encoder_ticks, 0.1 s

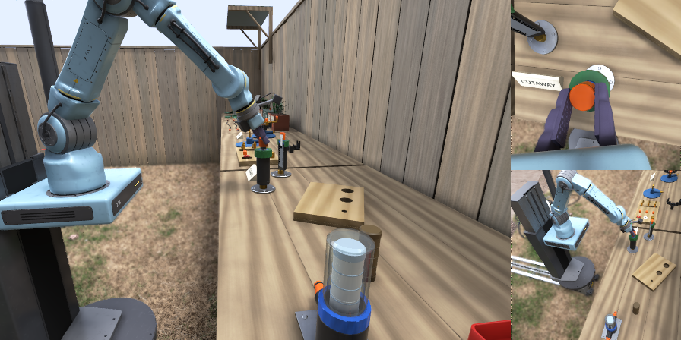R joints 25 30 22 108 5 17 142, 630 -43 165, 51 15 -85, 29 -96 0, 26. Torso joints 507. Camera 508 -841 304, 11 95 -28, 99 -12 -1
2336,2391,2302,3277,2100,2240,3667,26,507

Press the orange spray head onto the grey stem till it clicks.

2335,2392,2301,3277,2100,2238,3668,17,507
